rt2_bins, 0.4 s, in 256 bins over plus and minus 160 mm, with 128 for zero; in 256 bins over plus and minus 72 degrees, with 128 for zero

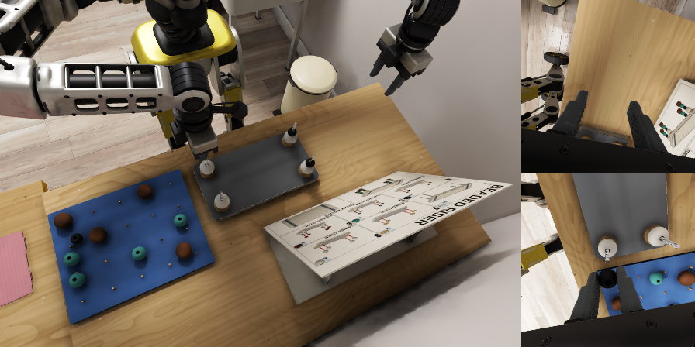R 369 -103 136, 0 -1 -100, 100 0 0, 22. L 377 370 175, 0 0 -100, 100 4 0, 53. Base. Camera 682 -173 740, -32 26 -91, 42 90 11

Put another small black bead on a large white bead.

0 129 137 119 128 128 128 214 128 128 128 128 128 128 133 128 128 128
